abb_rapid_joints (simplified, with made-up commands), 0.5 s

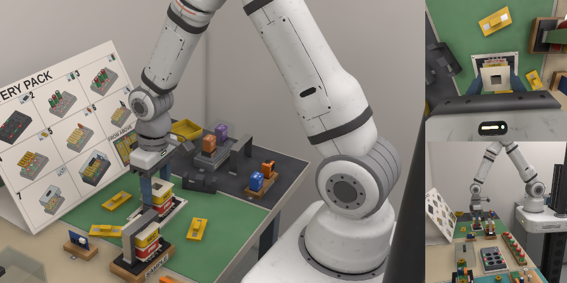R joints -3 30 124 0 26 -2, 484 22 58, -1 0 -100, -9 100 0, 55. Torso joints 555. Base. Camera -185 771 820, 48 -69 -54, -81 -58 2
MoveAbsJ [-3.0,30.3,124.3,0.0,26.1,-2.2], v10, fine, tool0;
g_MoveTo 54.8;
Set_torso [555.3];
Set_base [0.0,0.0,0.0];

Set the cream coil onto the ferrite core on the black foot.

MoveAbsJ [-3.0,30.4,124.3,0.0,26.0,-2.2], v10, fine, tool0;
g_MoveTo 78.9;
Set_base [0.3,0.0,0.0];
